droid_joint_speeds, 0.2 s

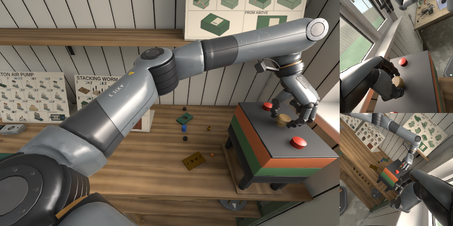R joints -35 77 91 137 132 -94 3, 291 -320 439, 1 0 -100, 77 64 1, 24, tips 16 26 124, 25 67 124, 6 67 125, -13 40 66. L joints 97 26 -66 63 126 -79 -57, 572 -112 312, 1 -2 -100, 42 91 -1, 32, tips 16 -22 124, 26 -70 124, 6 -71 124, -14 -43 56. Torso joints 705. Base. Head 30 42. Camera 123 41 617, 64 37 -67, 50 -87 0

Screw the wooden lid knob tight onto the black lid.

[0.00, -0.01, 0.00, 0.00, 0.00, 0.00, -0.01, 0.75, 0.000, 0.000, 0.000, 0.000, 0.000, 0.000, 0.000, 0.000, 0.000, 0.000, 0.000, 0.000, 0.04, -0.01, 0.03, -0.04, 0.01, -0.05, 0.02, 0.59, 0.000, 0.028, -0.002, 0.003, -0.029, 0.000, 0.000, -0.031, 0.001, 0.000, 0.005, 0.010, 0.000, 0.000, 0.000, 0.00, 0.00, 0.00]
